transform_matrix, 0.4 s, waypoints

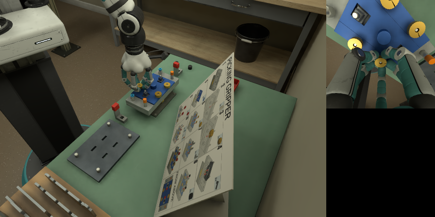R 380 364 81, 0 0 -100, 15 -99 0, 23, tips 0 -19 147, 17 -9 146, 12 15 146, -9 17 147, -18 -6 146. Base. Camera 961 76 636, -56 38 -73, 58 82 -2
matrix: 0.988 0.152 0.001 0.380 0.152 -0.988 0.001 0.364 0.001 -0.001 -1.000 0.081; gripper: 0.023; thumb: 0.000 -0.019 0.147; index: 0.017 -0.009 0.146; middle: 0.012 0.015 0.146; ring: -0.009 0.017 0.147; little: -0.018 -0.006 0.146
base: 0.000 0.000 0.000

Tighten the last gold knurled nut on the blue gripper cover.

gripper: 0.030; thumb: 0.000 -0.023 0.146; index: 0.022 -0.008 0.146; middle: 0.014 0.018 0.146; ring: -0.012 0.020 0.147; little: -0.022 -0.007 0.145
